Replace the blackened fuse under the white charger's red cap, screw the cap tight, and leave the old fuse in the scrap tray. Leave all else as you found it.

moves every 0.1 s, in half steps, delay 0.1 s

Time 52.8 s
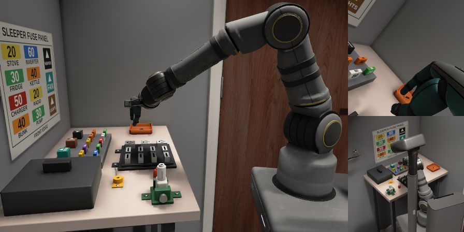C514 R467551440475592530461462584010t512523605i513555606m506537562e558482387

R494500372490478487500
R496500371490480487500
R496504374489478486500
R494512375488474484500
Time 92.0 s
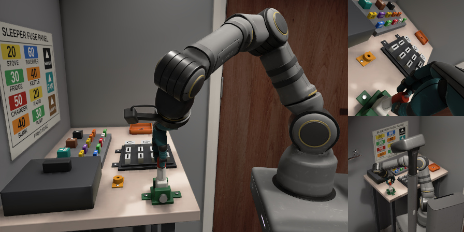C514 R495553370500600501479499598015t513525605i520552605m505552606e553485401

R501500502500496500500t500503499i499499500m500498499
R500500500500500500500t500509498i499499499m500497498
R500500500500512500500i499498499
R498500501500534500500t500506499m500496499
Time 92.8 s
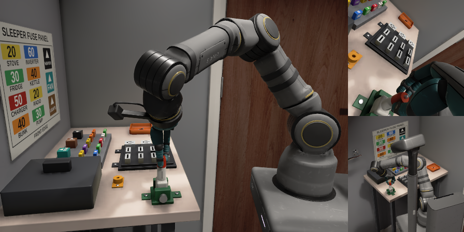C514 R495553370500600500518500598013t513525605i520551605m506551606e548488399

R500500500500630500500t501508498
R500500500500630500500t501508498m499495498
R501500502500630500500t501507498
R501500502500630500500t502506499e485520536
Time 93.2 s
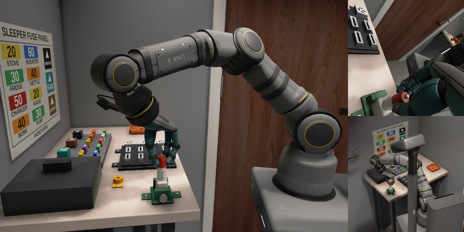C514 R495553370500600500583500556013t511526604i520551605m505552606e539496397

R500500500500630500500t503505499i500497499m500496498e487526572
R498500501500630500500t504506499
R500498503500632500500i499497499m500496498
R500498503500632500500t506507498i499496498
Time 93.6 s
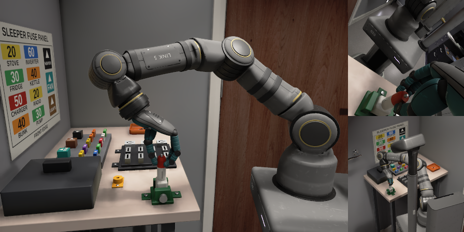C514 R495553370500600501598500480012t509526604i521551605m505551605e536500407

R500498503498632501500t506508498m500495498e550518620
R500498503498632501500e565510611
R501498504500632500500t508508498e577512607
R501498502500632500500t507507498i498496499e583512595
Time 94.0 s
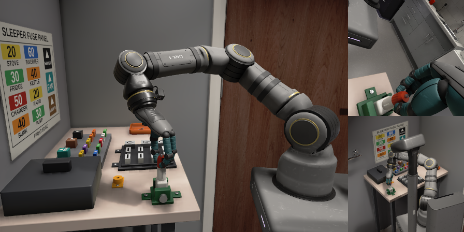C514 R495553370500600501554501416012t509527604i521550605m506552605e544504427

R500498500500630500500e587510580
R498498501500630503500e595486554
R498498501500620503500
R498498501500600503500
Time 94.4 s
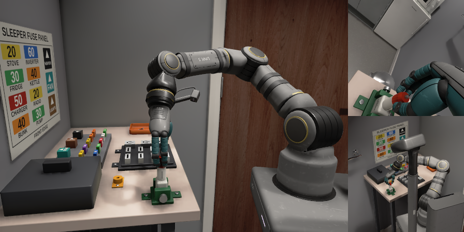C514 R495553370501600501477501403013t512526604i520550605m506552606e558505442

R498500501500570503500
R497502502500538503500i499498499m499492497
hold
hold
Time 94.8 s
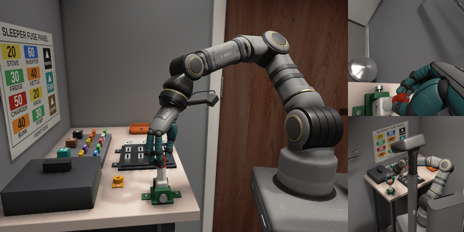C514 R495553370500600500441500419012t513526604i520550605m505552606e571494438

hold
R498500501502502499500t503506499m500495498
R498500501502504499500t501502500i500499500m500498500
Rt500499500i500501500m500501500
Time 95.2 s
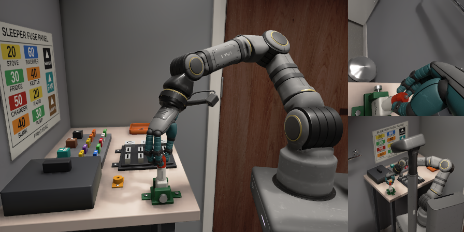C514 R495553370500600500440500420013t513525604i520550605m505551606e571493438

Rm500501500
Rt500499500i500502500m500502500
R500498503t500498500i500503500m500503500
R500488503t500495500i500506500m500506500
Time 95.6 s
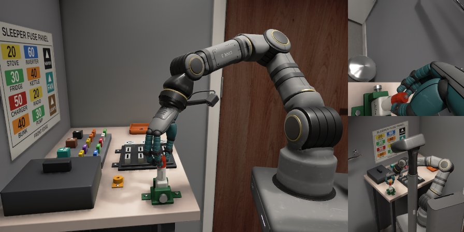C514 R495553370500600500439500421017t513524605i520553605m505553606e571493437

R500476503500498503500t500490500i500511500m500511499
R501458502498496511500t500488500i500513500m500513499
R504444502495496524500
R512440503492498533500t500495500
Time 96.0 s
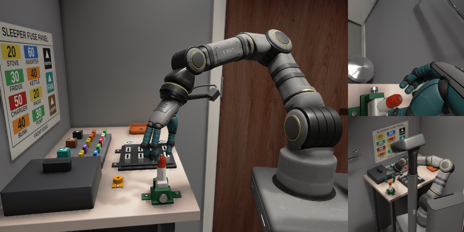C514 R495548370497600499440498420039t513514605i520565605m505566605e573493438

R525444506490500540500m500501500
R534450509488500541500
R538458511490500540500
R533468511491500532500
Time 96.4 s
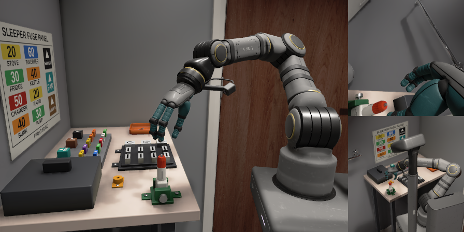C514 R498538371473596494443479420045t513510605i520568605m505568605e585495442

R525478506492500523500
R512488503
hold
hold
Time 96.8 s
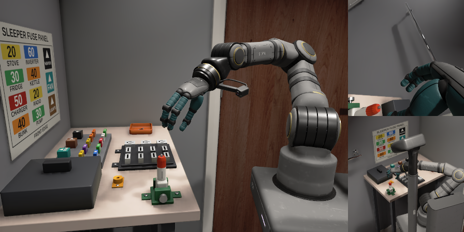C514 R502534372460591490447468421045t513510605i520568605m505568605e596500445

hold
hold
hold
hold
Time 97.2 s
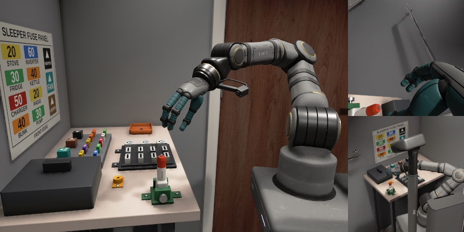C514 R502534372460591490447468421045t513510605i520568605m505568605e596500445

hold
hold
hold
R498500501501500502500
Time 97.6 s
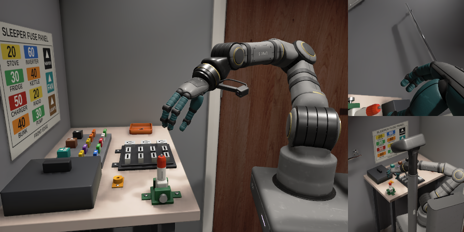C514 R502534372461591490447468421045t513510605i520568605m505568605e596500445

hold
hold
hold
hold
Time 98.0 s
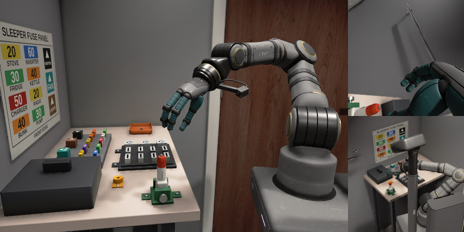C514 R502534372460591490447468421045t513510605i520568605m505568605e596500445

hold
hold
hold
hold
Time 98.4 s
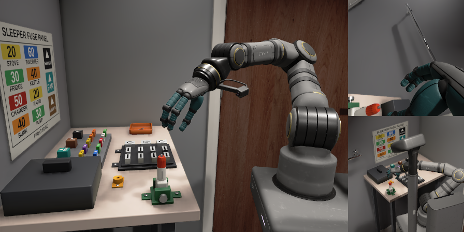C514 R502534372460591490447468421045t513510605i520568605m505568605e596500445

done
